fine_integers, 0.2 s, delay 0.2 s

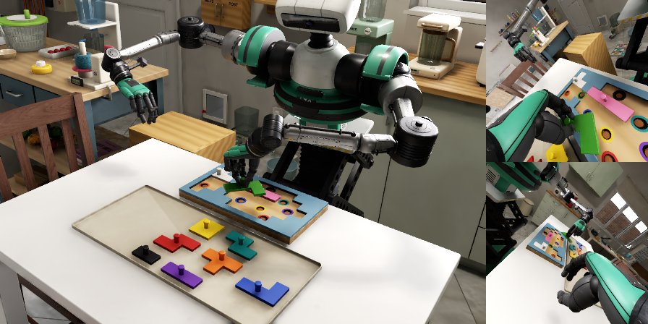R 384 -426 163, 5 27 -96, 18 95 27, 26, tips 15 26 124, 23 67 125, 7 67 125, -9 40 66, -21 39 59. L 450 -21 110, -1 -7 -100, 33 94 -7, 6, tips 15 -35 124, 24 -56 125, 6 -57 125, -10 -40 63, -22 -40 57. Base. Camera 1393 571 737, -75 -47 -46, -55 84 3
38428,-42641,16334,2828,30757,4292,2610,1494,2596,12411,2341,6719,12537,683,6693,12514,-947,4008,6633,-2140,3925,5941,45042,-2072,10985,5313,30917,-1053,650,1521,-3505,12447,2395,-5595,12516,601,-5714,12545,-993,-4011,6312,-2170,-3989,5686,0,0,0

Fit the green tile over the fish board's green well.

38416,-42662,16294,2830,30759,4306,2619,1508,2584,12413,2339,6725,12535,681,6699,12511,-948,4011,6647,-2067,3929,5896,41206,-7205,10178,14145,28091,-1066,275,1524,-3783,12378,2372,-5519,12489,596,-5566,12480,-999,-4015,6358,-2101,-3942,5731,5,13,3
